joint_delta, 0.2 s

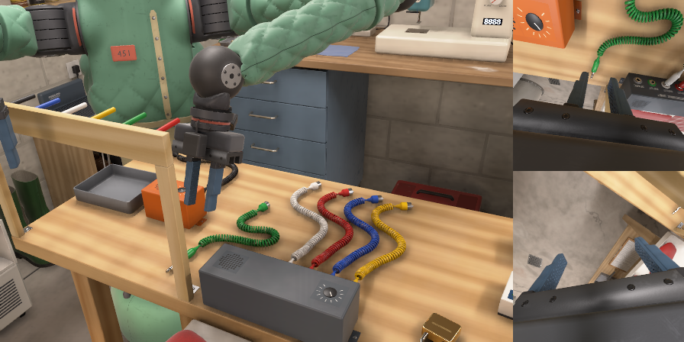R joints 105 43 -92 91 -79 98 -131, 844 -238 226, 0 0 -100, 0 100 0, 110. L joints 105 39 -106 105 -88 60 -159, 816 72 93, 25 -26 -93, 71 70 0, 32. Torso joints 589. Camera 1495 34 502, -86 17 -47, 22 97 -5

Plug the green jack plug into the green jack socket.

R500501500501500500500500 L476489501487484467468500
